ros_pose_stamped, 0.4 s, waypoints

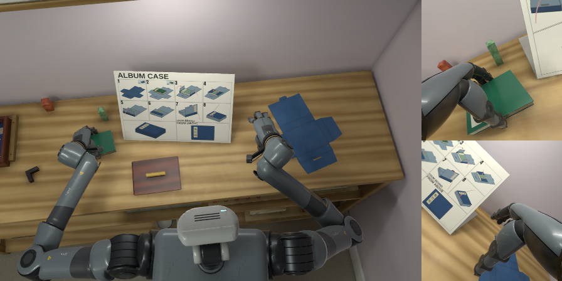R 499 -163 943, 19 3 -98, 96 20 19, 96, tips 17 -13 122, 29 106 123, 6 107 125, -18 107 121. L 515 445 802, 5 -18 -98, -95 -31 1, 83, tips 16 4 124, 28 -95 125, 6 -96 125, -17 -96 121. Base. Camera -44 1 2209, 38 0 -93, 0 -100 0
right_pose: {position: {x: 0.4991, y: -0.1626, z: 0.9428}, orientation: {x: 0.629, y: 0.772, z: 0.071, w: 0.063}}
right_gripper: {position: 0.0960}
right_thumb: {thumb_x: 0.0169, thumb_y: -0.0128, thumb_z: 0.1219}
right_index: {index_x: 0.0291, index_y: 0.1060, index_z: 0.1235}
right_middle: {middle_x: 0.0056, middle_y: 0.1070, middle_z: 0.1246}
right_ring: {ring_x: -0.0180, ring_y: 0.1069, ring_z: 0.1211}
left_pose: {position: {x: 0.5148, y: 0.4452, z: 0.8021}, orientation: {x: 0.805, y: -0.586, z: 0.071, w: 0.058}}
left_gripper: {position: 0.0827}
left_thumb: {thumb_x: 0.0164, thumb_y: 0.0037, thumb_z: 0.1239}
left_index: {index_x: 0.0280, index_y: -0.0952, index_z: 0.1249}
left_middle: {middle_x: 0.0056, middle_y: -0.0960, middle_z: 0.1245}
left_ring: {ring_x: -0.0170, ring_y: -0.0961, ring_z: 0.1211}
base: {forward: 0.0000, left: 0.0000, turn_left: 0.000}

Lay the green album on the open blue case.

right_pose: {position: {x: 0.4990, y: -0.1627, z: 0.9428}, orientation: {x: 0.629, y: 0.772, z: 0.070, w: 0.064}}
right_thumb: {thumb_x: 0.0168, thumb_y: -0.0127, thumb_z: 0.1219}
right_index: {index_x: 0.0291, index_y: 0.1059, index_z: 0.1235}
right_ring: {ring_x: -0.0180, ring_y: 0.1068, ring_z: 0.1211}
left_pose: {position: {x: 0.5103, y: 0.4434, z: 0.8289}, orientation: {x: 0.805, y: -0.586, z: 0.071, w: 0.058}}
left_gripper: {position: 0.0677}
left_thumb: {thumb_x: 0.0180, thumb_y: -0.0243, thumb_z: 0.1251}
left_index: {index_x: 0.0270, index_y: -0.0784, index_z: 0.1258}
left_middle: {middle_x: 0.0056, middle_y: -0.0874, middle_z: 0.1245}
left_ring: {ring_x: -0.0170, ring_y: -0.0905, ring_z: 0.1218}
